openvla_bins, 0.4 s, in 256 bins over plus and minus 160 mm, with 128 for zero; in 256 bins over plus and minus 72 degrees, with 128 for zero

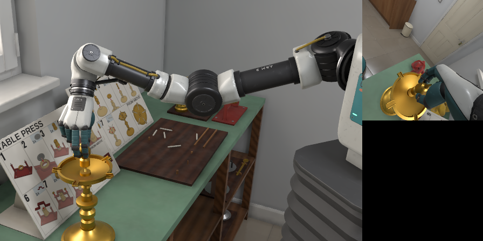R -249 75 1127, -5 91 41, -6 41 -91, 24, tips 15 27 124, 24 66 125, 6 66 125, -10 43 56, -22 41 51. Base. Camera 834, 5 -91 -41

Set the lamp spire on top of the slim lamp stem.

128 134 131 128 128 128 26 128 128 128 128 128 128 128 128 128 128 128 128 128 128 128 128 128 128
